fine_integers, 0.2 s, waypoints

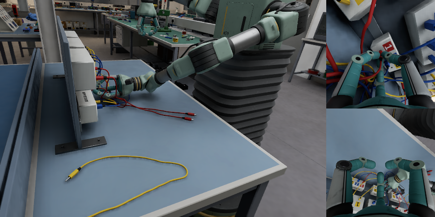R 420 -273 231, 0 0 -100, -3 100 0, 25, tips 0 -21 133, 17 10 133, -18 10 133. L 716 -47 59, 100 -2 -4, 4 0 100, 5, tips 0 11 147, 9 -5 145, -8 -6 145. Base. Camera 832 749 384, -42 -78 -46, -90 44 8
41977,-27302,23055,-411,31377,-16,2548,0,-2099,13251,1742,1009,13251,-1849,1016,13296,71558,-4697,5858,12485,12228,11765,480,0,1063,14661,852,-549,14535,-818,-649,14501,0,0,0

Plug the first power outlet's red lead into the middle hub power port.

42041,-27309,23027,-410,31382,-14,2550,0,-2059,13249,1766,1022,13267,-1908,988,13304,72388,-4469,5895,12438,12237,11813,0,0,-375,13915,-670,392,13598,514,294,13661,16,0,-3
